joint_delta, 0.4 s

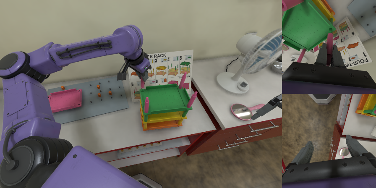R joints 154 56 50 117 89 112 -133, 401 -233 372, 0 0 -100, 56 83 0, 94. L joints 106 63 91 119 -58 -101 69, 492 210 306, 32 -11 -94, 31 95 0, 17. Torso joints 831. Base. Head 27 51. Camera 118 34 691, 56 28 -78, 45 -89 0

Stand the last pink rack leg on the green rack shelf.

L481505488514459529495483 B500500500
